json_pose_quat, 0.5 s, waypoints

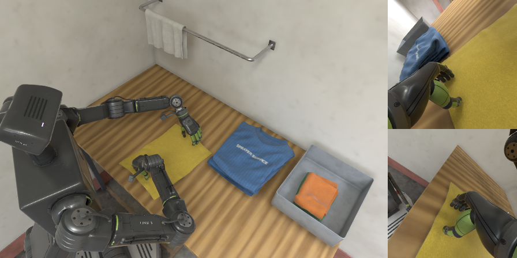R 293 95 820, 1 1 -100, -26 96 1, 56, tips 15 11 125, 22 83 126, 4 83 126, -13 84 122, -28 86 109. L 586 166 823, 0 -1 -100, -27 96 -1, 57, tips 15 -11 124, 21 -83 125, 4 -83 126, -13 -83 122, -28 -86 109. Base. Camera 199 -600 1924, 31 57 -76, 88 -48 0
{"right": {"position": [0.293, 0.095, 0.820], "rotation": [0.004, -0.132, 0.991, 0.006], "gripper": 0.056, "thumb": [0.015, 0.011, 0.125], "index": [0.022, 0.083, 0.126], "middle": [0.004, 0.083, 0.126], "ring": [-0.013, 0.084, 0.122], "little": [-0.028, 0.086, 0.109]}, "left": {"position": [0.586, 0.166, 0.823], "rotation": [0.000, 0.136, -0.991, 0.004], "gripper": 0.057, "thumb": [0.015, -0.011, 0.124], "index": [0.021, -0.083, 0.125], "middle": [0.004, -0.083, 0.126], "ring": [-0.013, -0.083, 0.122], "little": [-0.028, -0.086, 0.109]}, "base": [0.000, 0.000, 0.000]}

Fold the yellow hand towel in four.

{"right": {"position": [0.293, 0.095, 0.817], "gripper": 0.058, "thumb": [0.016, 0.010, 0.125], "index": [0.021, 0.083, 0.126], "middle": [0.004, 0.082, 0.126], "ring": [-0.013, 0.083, 0.122]}, "left": {"position": [0.586, 0.165, 0.816], "gripper": 0.058}}
